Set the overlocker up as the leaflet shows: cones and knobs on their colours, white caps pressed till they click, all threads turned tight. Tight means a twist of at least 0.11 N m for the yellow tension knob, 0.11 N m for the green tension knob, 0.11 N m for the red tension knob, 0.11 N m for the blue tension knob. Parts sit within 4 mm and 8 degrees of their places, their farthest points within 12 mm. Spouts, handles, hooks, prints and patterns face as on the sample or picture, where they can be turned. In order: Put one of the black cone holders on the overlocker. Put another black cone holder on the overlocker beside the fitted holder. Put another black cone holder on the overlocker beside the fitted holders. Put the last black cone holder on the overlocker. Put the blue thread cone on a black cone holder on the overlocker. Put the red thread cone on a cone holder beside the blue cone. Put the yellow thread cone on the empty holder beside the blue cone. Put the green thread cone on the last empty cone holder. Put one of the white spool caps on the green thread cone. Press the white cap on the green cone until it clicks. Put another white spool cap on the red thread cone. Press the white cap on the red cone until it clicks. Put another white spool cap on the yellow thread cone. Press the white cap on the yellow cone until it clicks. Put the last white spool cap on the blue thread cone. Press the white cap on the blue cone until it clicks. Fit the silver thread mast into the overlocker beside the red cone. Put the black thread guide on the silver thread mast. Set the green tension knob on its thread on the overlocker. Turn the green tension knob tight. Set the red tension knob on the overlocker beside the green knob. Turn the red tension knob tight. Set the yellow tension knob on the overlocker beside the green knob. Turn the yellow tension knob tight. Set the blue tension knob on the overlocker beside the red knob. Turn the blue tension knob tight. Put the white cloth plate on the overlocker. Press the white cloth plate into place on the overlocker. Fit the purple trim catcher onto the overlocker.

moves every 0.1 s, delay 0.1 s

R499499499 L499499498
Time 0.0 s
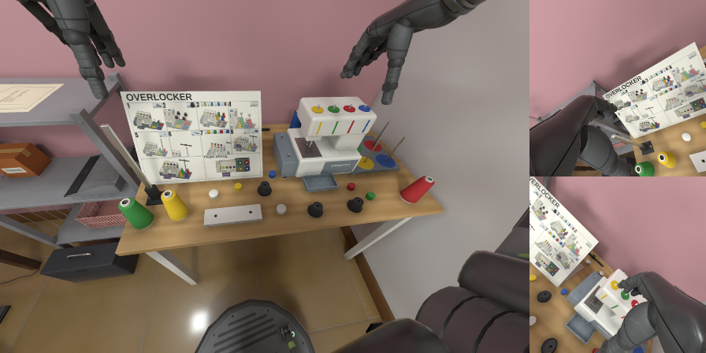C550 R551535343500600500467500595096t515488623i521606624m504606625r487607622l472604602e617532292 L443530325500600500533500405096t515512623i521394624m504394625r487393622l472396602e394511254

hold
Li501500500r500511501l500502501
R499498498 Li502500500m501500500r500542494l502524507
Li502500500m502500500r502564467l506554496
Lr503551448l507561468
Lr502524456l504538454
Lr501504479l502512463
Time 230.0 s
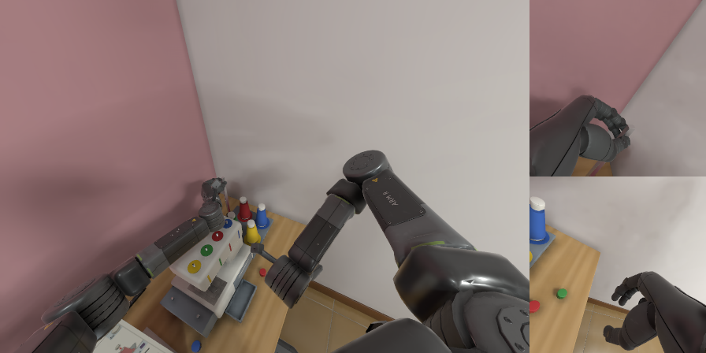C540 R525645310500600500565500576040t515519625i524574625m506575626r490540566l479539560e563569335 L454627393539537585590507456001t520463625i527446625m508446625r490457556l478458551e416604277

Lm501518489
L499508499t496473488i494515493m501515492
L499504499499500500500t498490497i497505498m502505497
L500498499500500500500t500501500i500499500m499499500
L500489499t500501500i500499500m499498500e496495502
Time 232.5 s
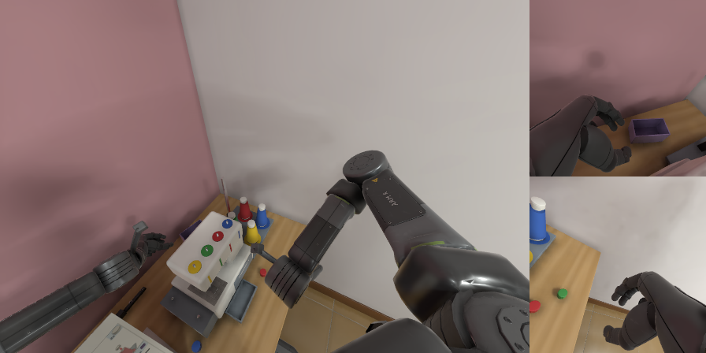C540 R525645309500600500565500576040t515519625i524574625m506575626r490540566l479539560e563569335 L408651336540577549586487451033t516477625i524429626m506429626r490460566l478461559e373589235

L471522464489502501500
L471521465489501501500
L470522464490502502500
L471521465490502502500
L470521465489501502500
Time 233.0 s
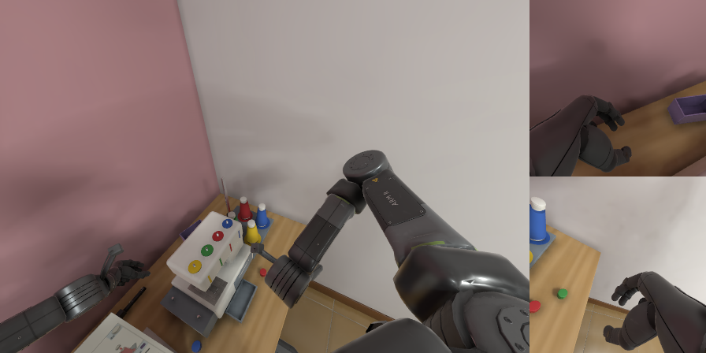C540 R525645310500600500565500576040t515519625i524574625m506575626r490540566l479539560e563569335 L392664316539586532585480451033t516477625i524429626m506429626r490460566l478461559e368582223

L471522465489501501500
L472521466490502501500
L476520470491502501500e498493494
L481518477493501502500e499497499
L490517488
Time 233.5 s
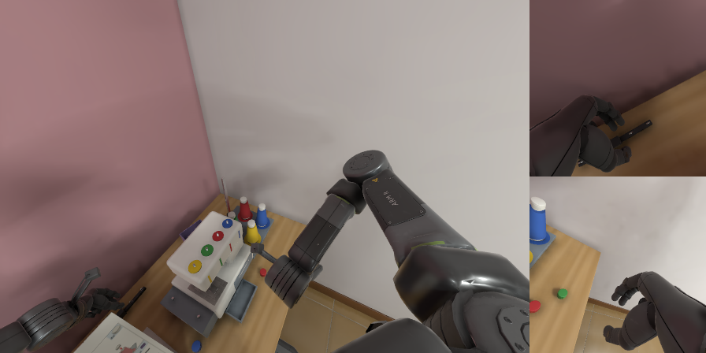C540 R525645310500600500565500576040t515519625i524574625m506575626r490540566l479539560e563569335 L376676297538591514584472453033t515477625i524429626m506429626r490460566l478461559e367578217

L498517496
L501511500
hold
L501499500500500500500
hold
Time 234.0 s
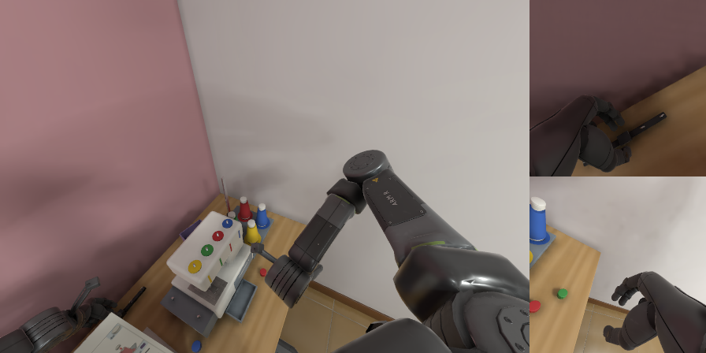C540 R525645310500600500565500576040t515519625i524574625m506575626r490540566l479539560e563568335 L373683294537592511584472454033t515477625i524429626m506429626r490460566l478461559e367580218

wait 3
L502498501
hold
L502499501
hold
hold
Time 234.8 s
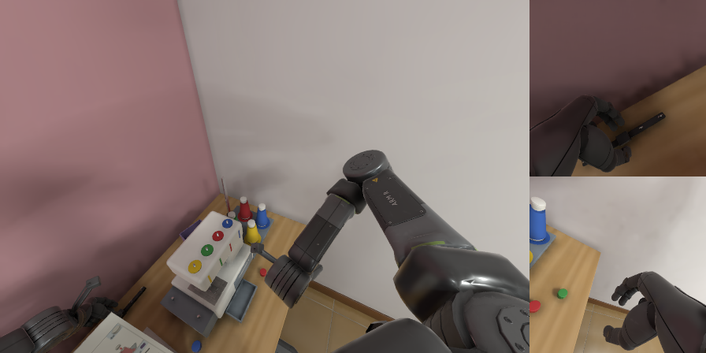C540 R525645310500600500565500576040t515519625i524574625m506575626r490540566l479539560e563568335 L373683294537592511584472454033t515477625i524429626m506429626r490460566l478461559e367580218

hold
L501504499t500495500i500506500m500506500
L502510499
L502513499t499495500i500506500m500506500
L501514499t499495500i499507500m500506500
L501511499t500495500i500506500m500506500
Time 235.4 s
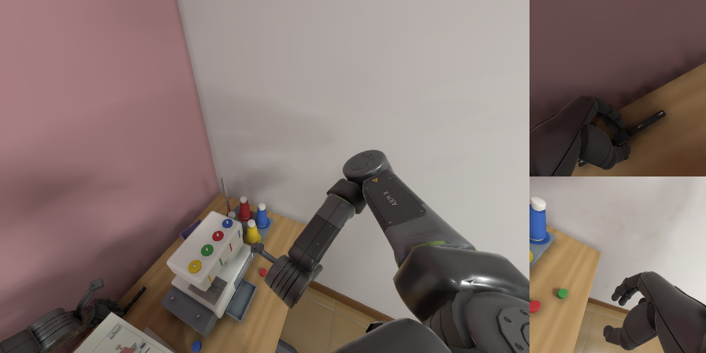C540 R525645310500600500565500576040t515519625i524574625m506575626r490540566l479539560e563568335 L374687294537592511584472454023t515473625i524434626m506435626r490460566l478461559e368583219

L502507500t500495500i500507500m500506500
L501503499t500498499i500502499m500501499
Lt501493498i499502499m500501499r500499498l501500499
Lt501491497r500500497l501500497
L501501499i499503499m500502500
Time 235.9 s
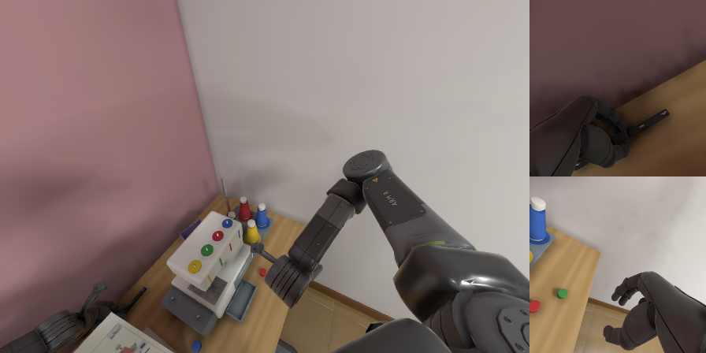C540 R525645310500600500565500576040t515519625i524574625m506575626r490540566l479539560e563569335 L373691294537592512584472454015t515470624i524440625m506440625r490460565l479461559e369585221

Lr500500497
Li500504499r500500497l500500498
hold
Lr500500497l500500498
hold
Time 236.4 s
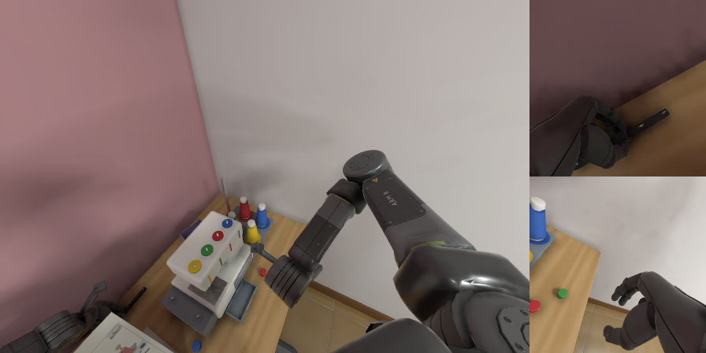C540 R525645310500600500565500576040t515519625i524574625m506575626r490540566l479539560e563568335 L373691294537592512584472454015t515470624i524440625m506440625r490460560l479460554e369585221

hold
Lr500499499l500499499
L501499499
L502491499
L502481500r499499499
L506474507500499501500
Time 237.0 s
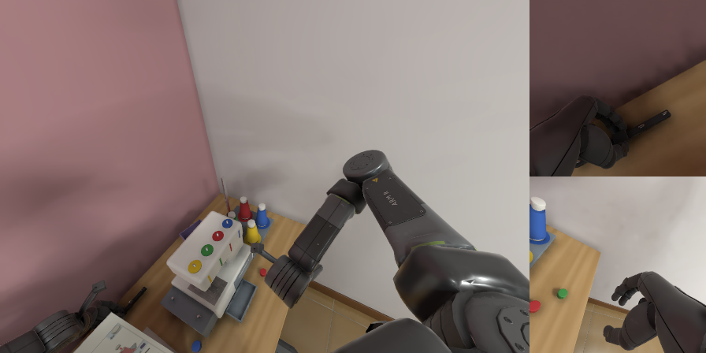C540 R525645310500600500565500576040t515519625i524574625m506575626r490540566l479539560e563568335 L374689294537592511584472454014t515469624i524440626m506439626r490459559l479459553e369584220

L513473514
L521471524500500501500e499495511
L527469531501500502500e500496518
L529469534501500502500
L529470534501500502500
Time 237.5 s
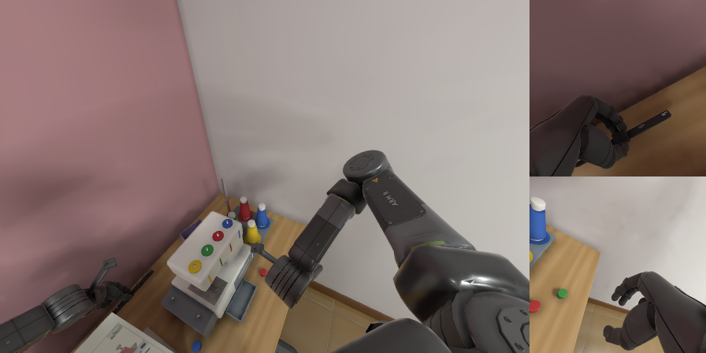C540 R525645310500600500565500576040t515519625i524574625m506575626r490540566l479539560e563569335 L385672307534593513585475455014t515469624i524440626m506439626r490459558l478459553e368581225

L530469534501500502500
L530468534501500502500
L529468533501500502500
L530468534501500502500e508498533
L530469533501499502500e510497535
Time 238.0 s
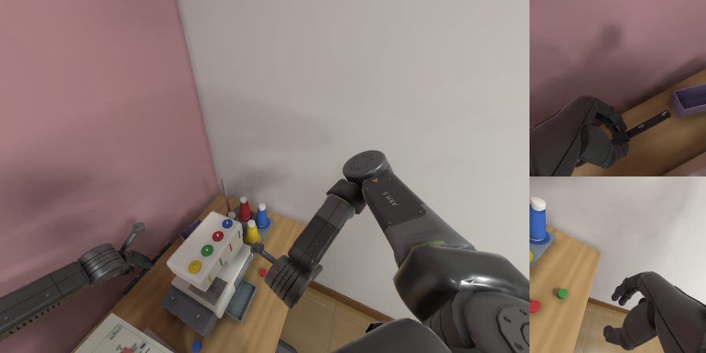C540 R525645309500600500565500576040t515519625i524574625m506575626r490540566l479539560e563569335 L400656326531594514586479454014t515469624i524440626m506439626r490459558l478459553e371582241

L529469533501499502500e513497536
L529469533501500502500e515496537
L529468534501500502500e517494537
L529468533501500502500t501494499m500504498r500499500e520493538
L530468533501500502500e522492537
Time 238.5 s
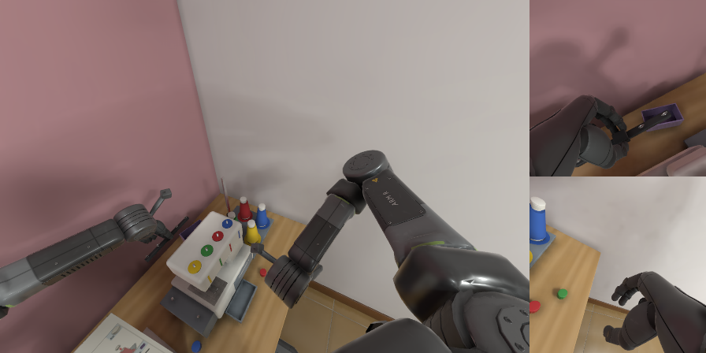C540 R525645309500600500565500576040t515519625i524574625m506575626r490540566l479539560e563569334 L414641343527595516587482455014t515469624i524440626m506439626r490459558l478459553e378580256

L530469533501500503500e525491537
L529469533e527488536
L529468533502500502500
L529469533502500502500
L529469533502499502500
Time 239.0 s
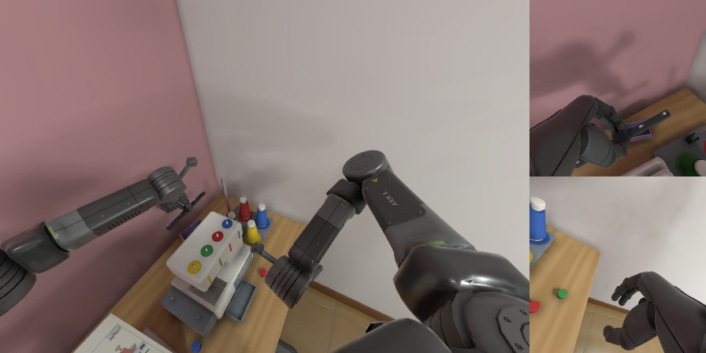C540 R525645309500600500565500576040t515519625i524574625m506575626r490540566l479539560e563569334 L429624361523596518588487455015t515469624i524440626m507440625r490458558l478459553e391574276

L529470533501499502500
L531474535501500503500
L532478537502500503500e549483528
L532483537502500502500e554484524
L530488536502500502500e558489520
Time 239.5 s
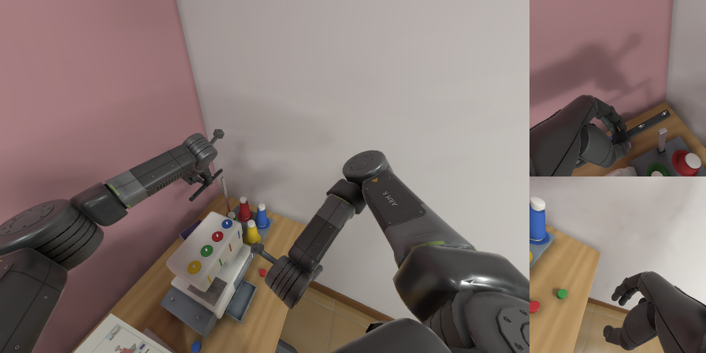C540 R525645309500600500565500576040t515519625i524574625m506575626r490540566l479539560e563569334 L448610383519596519589492455014t515469624i524440626m507440625r490458558l478459553e419564294

L525495528502500502500e554493514
L517501519
L507509509
L500516501
L497511498
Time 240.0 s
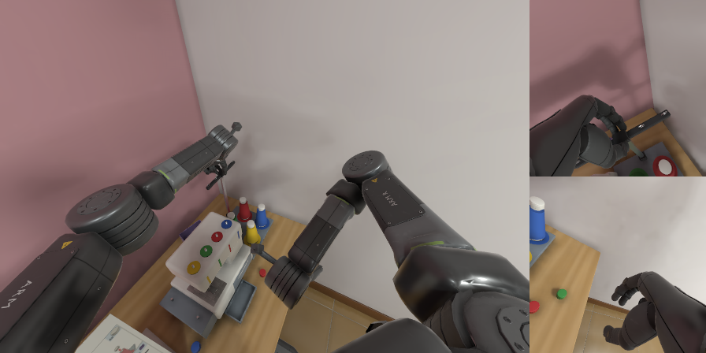C540 R525646309500600500565500576040t515519625i524574625m506575626r490540566l479539560e562569334 L455613392517596520589494455015t515469624i524440626m507440625r490458558l478459553e437564298

hold
L500499499
hold
L500499498
hold
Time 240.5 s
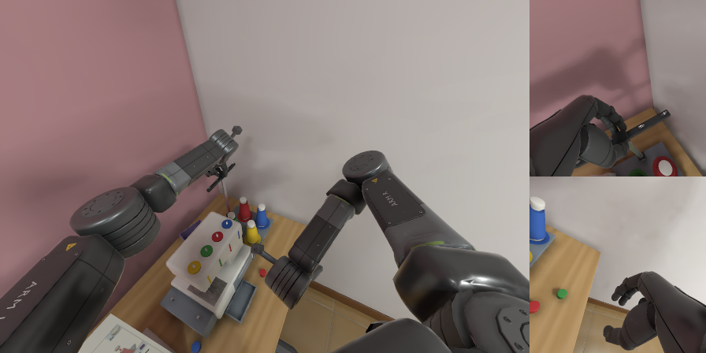C540 R525646309500600500565500576040t515519625i524574625m506575626r490540566l479539560e562569334 L456614393517596521589494455015t515469624i524440626m507440625r490458558l478459553e437565298

L499499498500499500500
hold
hold
hold
hold
L498498497
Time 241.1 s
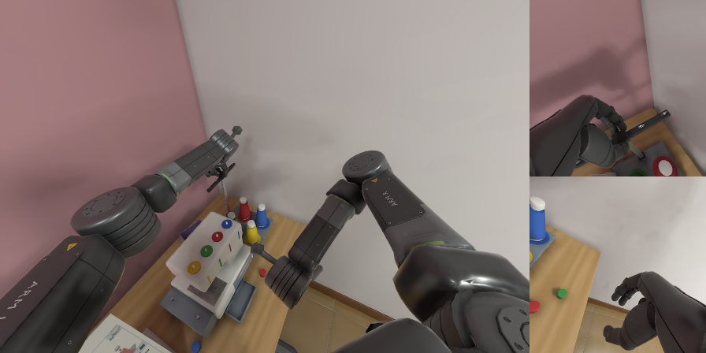C540 R525645309500600500565500576040t515519625i524574625m506575626r490540566l479539560e562569334 L456614393517596521589494456015t515469624i524440626m507440625r490458558l478459553e438565298

hold
L498499497
hold
hold
hold
L498498500499501497500
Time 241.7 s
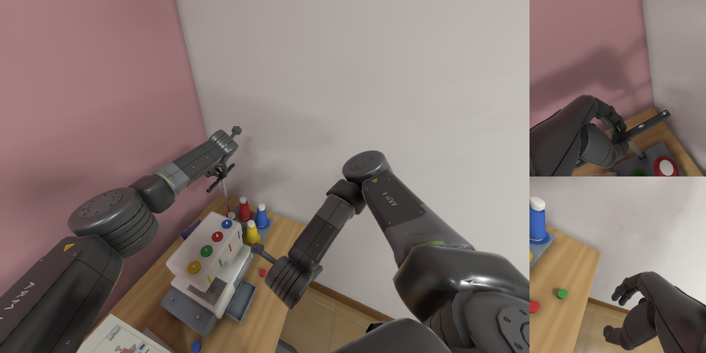C540 R525645309500600500565500576040t515519625i524574625m506575626r490540566l479539560e562569334 L455614392517596521589494456015t515469624i524440626m507440625r490458558l478459553e436565298

L497498501498502494500
L496498502498503493500
L496498502498503494500
hold
hold
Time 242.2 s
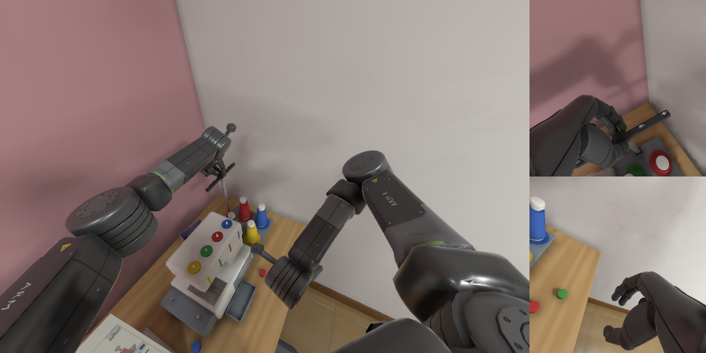C540 R525645309500600500565500576040t515519625i524574625m506575626r490540566l479539560e562569334 L454614393526595517587485453015t515469624i524440626m507440625r490458558l478459553e436564298

L500499498500500499500
hold
hold
hold
hold
L499499498
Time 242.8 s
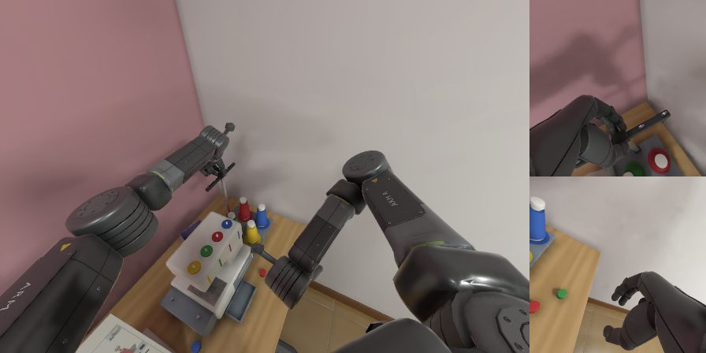C540 R525645309500600500565500576040t515519625i524574625m506575626r490540566l479539560e563569334 L454614393528595516586483452015t515469624i524440626m507440625r490458558l478459553e436564298

L499501498
L499502498
L500503498500500499500
L500504499
L499504499
L499502498m500502499
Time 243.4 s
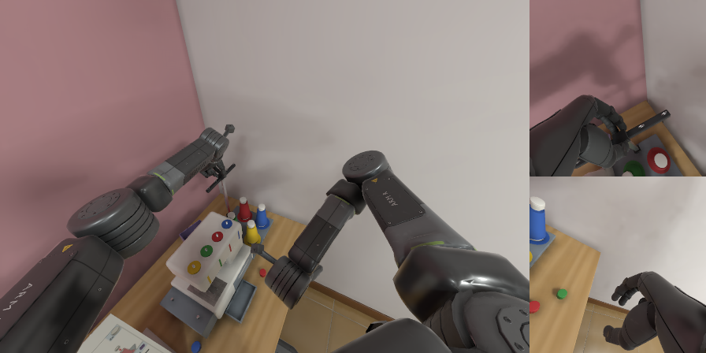C540 R525645309500600500565500576040t515519625i524574625m506575626r490540566l479539560e562569334 L455616394528595516586482452014t515469624i524440626m507440625r490458558l478459553e437565298

hold
hold
Lt501491498i499505498m499503499
L499501498t502484495i498508497m499506498
L499504498t502479493i498511496m499509497r500499499l500499499
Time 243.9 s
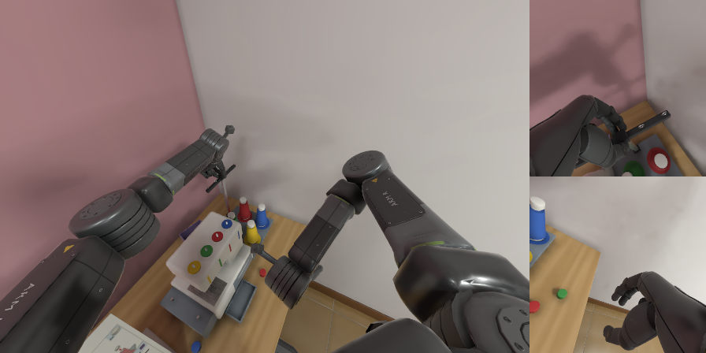C540 R525646309500600500565500576040t515519625i524574625m506575626r490540566l479539560e562569334 L454617394528595516586482452014t516469624i524440625m506440625r490458558l478459553e436566298

L500508497501500501500r500499498
L500511496501499501500t502479493l500499498
L499513496501499501500m500508496
L499513497
L499512498
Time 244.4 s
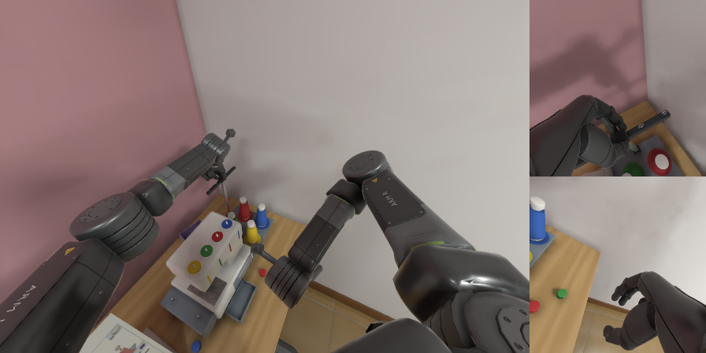C540 R525645309500600500565500576040t515519625i524574625m506575626r490540566l479539560e562569334 L454620393527595518587484453012t516468624i524441625m506441625r490457557l478458551e435568298

hold
hold
R497507506t500498500i500503500m500502500 L500503498500500500500t500484495i498507498m499505499r500500499
R493518514t500496500i500505500m500504500 L499498499t500495499i499503500m500502500r500500499
R490530521 L499492499t500501500i500499500m500500499r500500501
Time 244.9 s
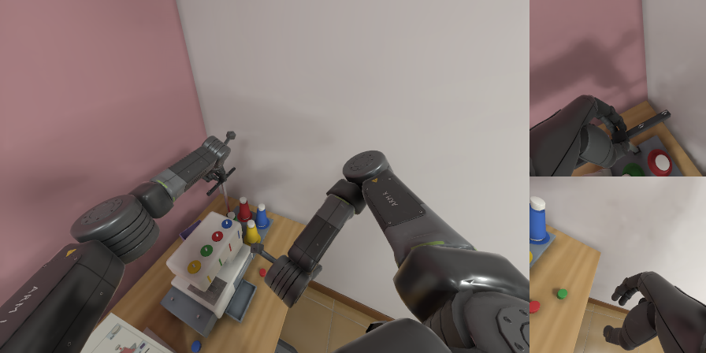C540 R524648312500600500565500576042t515518625i524576625m506576626r490540566l479539560e562570334 L454621393527595519587485452013t516469624i524441625m506441624r490457556l478458551e435569298

R488538526 L499484498m500499500r500500501
R488541529 L495480497t501501499i500498499m500498499
R488542529 L487481493t501502500i500498500m500498500e483491499
R487542529 L475486489t500505500i500493500m500494500r500501502l500501501e469491494
R487540528 L464490486t499504500m500494500r500500503l501503503e461493491
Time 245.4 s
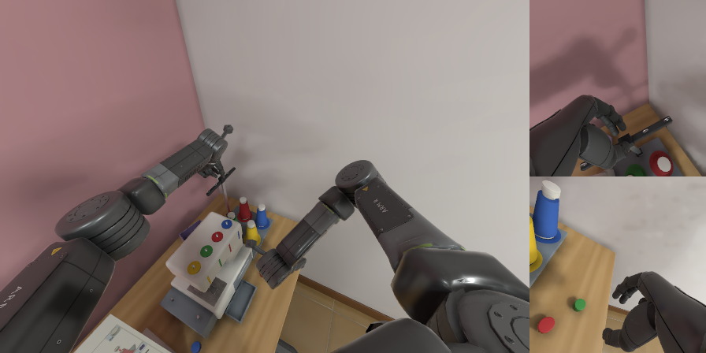C540 R518670326500600500565500576048t515515625i524579625m506579626r490540566l479539560e557578332 L450613391526595519587485453018t516471624i524438625m507439624r490457557l478458551e426565296

R490532520 L460492485i500495500m500494501r500500504l501502505
R495524511 L461492485r500501503l501501503
R498512503 L471493488r500501502l500500502
L481495491r500500502l500500502
L491497495r500500502
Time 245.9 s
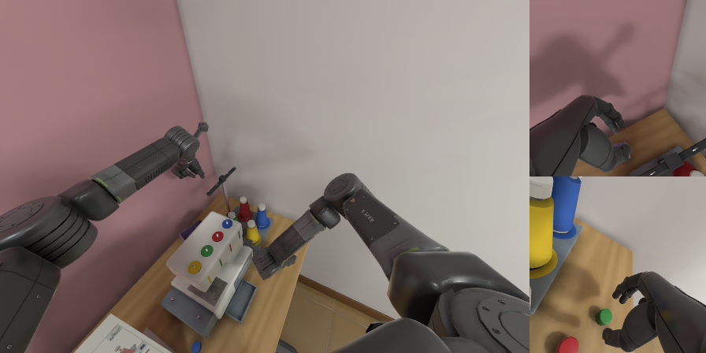C540 R515683334500600500565500576048t515515625i524579625m506579626r490540566l479539560e554584331 L434610385527595519587485453027t516475624i524432625m507432625r490459561l479461555e411564291

Lr500500502
L500499499r500500502l500500502
Lr500500502
hold
Lr500501501l501500501
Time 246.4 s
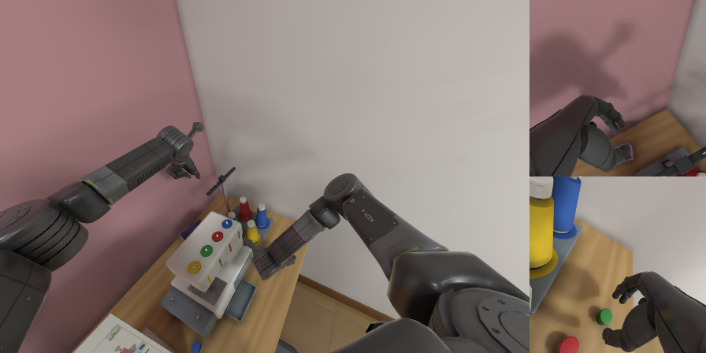C540 R515683334500600500565500576048t515515625i524579625m506579626r490540566l479539560e554584331 L431610384527595519587485453028t516475624i524432625m507432625r490458565l478461559e409564290

hold
R500498499 Lr500501501
hold
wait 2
R500506499t500506500i500495500m500494500 L495498489500502501500
R499512500500501499500 L489497478500503501500
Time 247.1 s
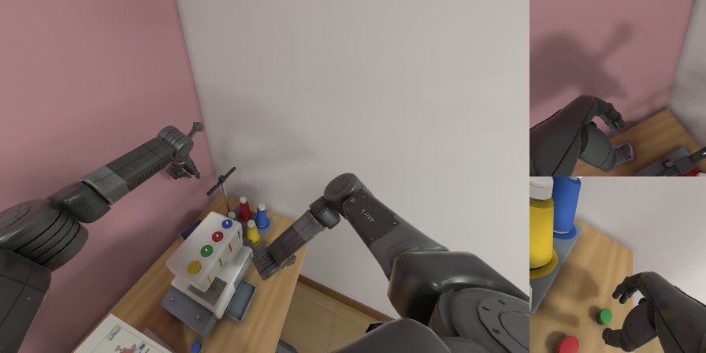C540 R515683334500600500565500576048t515515625i524579625m506579626r490540566l479539560e554584331 L431609384527595519587485453028t516475624i524432625m507432625r490460566l479461559e409564290

R499515499t500506500i500495500m500494500 L481497465500505502500
R499514499500500500500t500505500i500495500m500494500 L477496456499507503500e456498468
R500510499t500505500i500495500m500494500 L475496452499508503500e457495465
R500507499t500505500i500495500m500494500 L475495451499508503500
R501503499t500505500i500495500m500494500 L476495451498508503500
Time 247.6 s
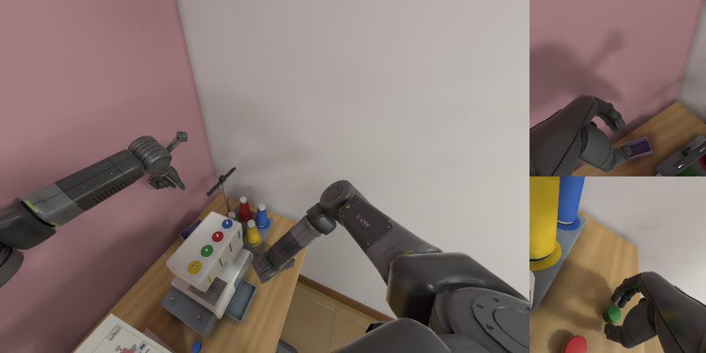C540 R515690334500600500565500576031t515523625i524571625m506569626r490540566l479539560e552589329 L421608366524596516582489444028t516475624i524432625m507432625r490460566l479461559e389564276

Rt500505500i500495500m500494500 L476496452498508503500
Rt500505500i500495500m500494500 L475496452499507503500
Rt500500499i500495500m500499499 L475496452499507503500
Rt500500499i500494500 L476495452498508503500
Rt500508498i499498499m500495498r500500499l500500499 L476495452498508504500e481492449
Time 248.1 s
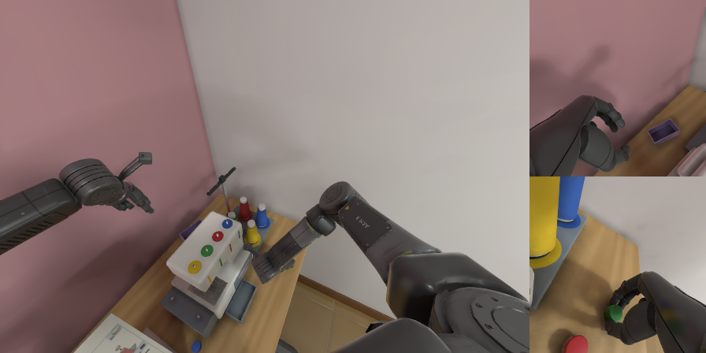C540 R515691335500600500565500576022t515527625i524564626m506563627r490540566l479539560e552589329 L407606340520597511574493433028t516475624i524432625m507432625r490460566l479461559e372563252

Rt501515497i499497499m500493498r500500497l500500498 L476495452499508504500
Rt501516497m500493498l501500497 L477496452499508503500
Rt501513497i499496498r500500497 L477496452499508503500
R501498500i499495498r500500497l501501497 L476495452499508503500
R501490500r500500497 L477495453498507503500
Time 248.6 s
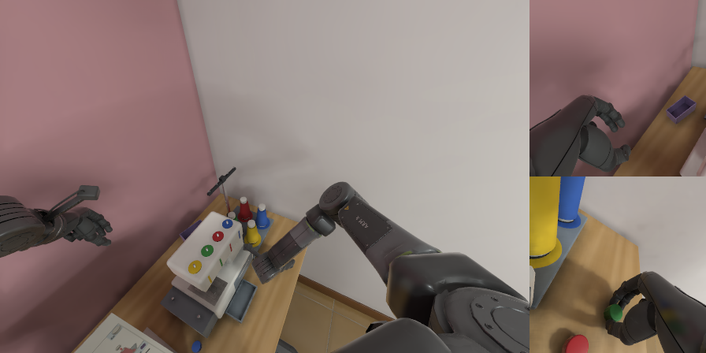C540 R515691335500600500565500576020t515528625i524564626m507563626r490540563l479539557e552589329 L393605314514599507563496423028t516475624i524432625m507432625r490460566l479461559e364560221

R500480499m499492497r500500497l500500498 L477496453498507503500
R494470498500497500500r500500497l500500498 L477496453499508503500
R487463497500493500500 L477495452499508504500
R481458496500490500500r500501497l500501498 L477495452499508504500e522494442
R477455495500488500500 L476496452499508503500e527495445
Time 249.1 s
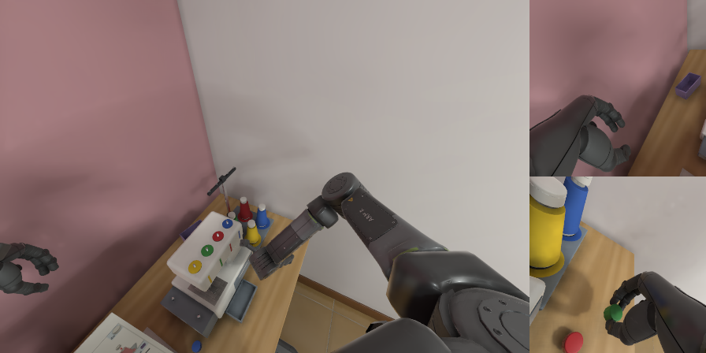C540 R511677334500600500560500580020t515528625i524564625m506563626r490540559l479540553e552579333 L378603286508600503551499414028t516475624i524432625m507432625r490460566l479461559e372554182

R475455494500487500500 L477496453499507503500
R475455495499487500500t500514497i499494499m500492497r500501499l500501499 L476496453499507503500
R475456495499488500500t500516495i499493498m500491496 L477495454499508503500
R475456495500487500500t500514496i499494498r499501499l500501499 L478495456499508504500
R474456495500486500500t500512497i499495499m500493497r499501499 L483497465499506503500e524502477
